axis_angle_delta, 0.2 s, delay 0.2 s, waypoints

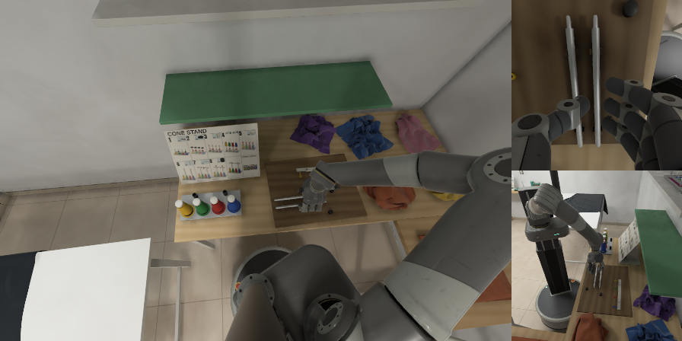R 317 323 93, 0 -1 -100, -47 -88 1, 17, tips 0 -21 176, 30 20 178, 0 19 178, -30 19 178. Base. Head 59 64. Camera -28 209 977, 23 37 -90, 86 -52 0

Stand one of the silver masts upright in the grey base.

position: 0.9 -0.5 -0.4; rotation: 0.08 -0.03 1.00 3.9; gripper: 1.8; thumb: 0.0 0.0 0.0; index: 0.0 0.0 0.0; middle: 0.0 0.0 0.0; ring: 0.0 0.0 0.0
base: 0.0 0.0 0.0
head: -0.2 0.0
